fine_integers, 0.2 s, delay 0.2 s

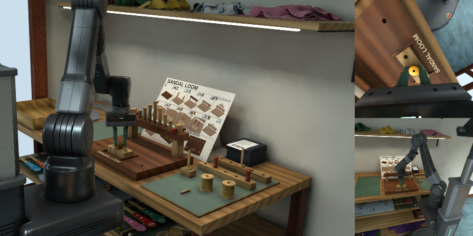R 420 254 77, 0 0 -100, -87 49 0, 25. Base. Camera -524 -1056 626, 66 70 -26, 73 -68 5
41996,25413,7736,15891,-27088,6,2506,0,0,0

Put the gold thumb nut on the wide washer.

42055,25408,7765,15901,-27073,16,3606,-6,0,1
